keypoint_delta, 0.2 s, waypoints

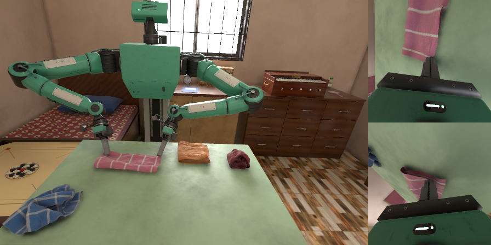R -338 518 802, 32 80 -50, -1 53 85, 2. L -92 518 810, -31 77 -56, 0 59 81, 1. Base. Camera 1320, 2 40 92, 100 -4 0

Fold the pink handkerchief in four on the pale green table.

R498496512499499498499504506 L499498498500499499500504506 B500500500
